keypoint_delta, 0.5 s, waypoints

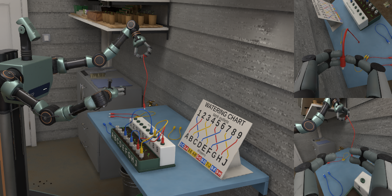R -153 530 1989, 31 0 95, 95 0 -31, 28, tips 0 -23 130, 12 22 131, -12 22 130. L -1 407 2339, 37 78 -51, -88 47 8, 6, tips 0 12 128, 12 -9 130, -12 -12 130. Base. Camera 842, 1 28 96, 100 -2 0

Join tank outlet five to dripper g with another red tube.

R500500500495500501504500498t500500500i500501500m500500500 L447379391480462446473477456t500489493i500510494m500511494 B500500500
